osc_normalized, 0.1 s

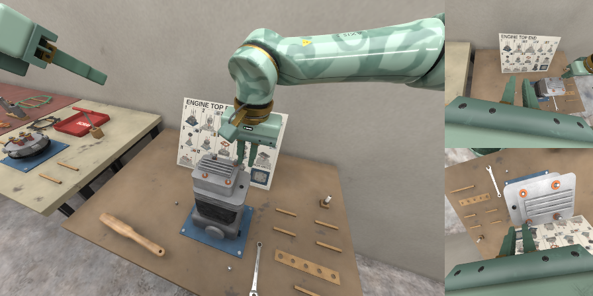R 461 -57 285, 1 0 -100, 34 94 0, 14. L 496 232 466, 58 -41 -71, -57 -82 0, 15. Base. Head 0 41. Camera 183 -2 567, 75 0 -66, 0 -100 0

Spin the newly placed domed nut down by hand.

[0.021, -0.008, 0.000, 0.000, 0.000, 0.000, 0.72, -0.002, 0.002, 0.001, 0.000, 0.000, 0.000, 0.72, -0.002, 0.001, 0.002, 0.000, 0.000]
